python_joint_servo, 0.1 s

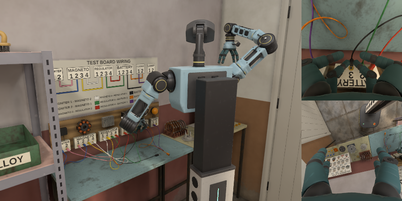R joints 33 140 -4 106 143 -108 -82, 266 -394 624, 0 0 -100, 0 100 0, 112, tips 19 -66 131, 19 66 131, -19 66 131, -19 -66 131. L joints 13 32 -33 106 -162 86 145, 472 222 123, 32 11 -94, -33 94 -1, 29, tips 19 23 109, 19 -23 109, -19 -11 133, -19 11 133. Torso joints 852. Base. Camera -946 686 692, 90 -37 -22, -38 -93 -1
right.servo_j([0.568, 2.442, -0.068, 1.850, 2.492, -1.879, -1.437])
right.gripper.move(0.112)
right.move_thumb(0.019, -0.066, 0.131)
right.move_index(0.019, 0.066, 0.131)
right.move_middle(-0.019, 0.066, 0.131)
right.move_ring(-0.019, -0.066, 0.131)
left.servo_j([0.224, 0.562, -0.576, 1.857, -2.825, 1.509, 2.536])
left.gripper.move(0.029)
left.move_thumb(0.019, 0.023, 0.109)
left.move_index(0.019, -0.023, 0.109)
left.move_middle(-0.019, -0.011, 0.133)
left.move_ring(-0.019, 0.011, 0.133)
torso.move(0.852)
base.move(0.000, 0.000, 0.000)

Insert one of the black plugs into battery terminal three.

left.servo_j([0.250, 0.550, -0.574, 1.821, -2.820, 1.507, 2.525])
left.gripper.move(0.030)
left.move_index(0.019, -0.024, 0.109)
left.move_middle(-0.019, 0.006, 0.125)
left.move_ring(-0.019, -0.006, 0.125)
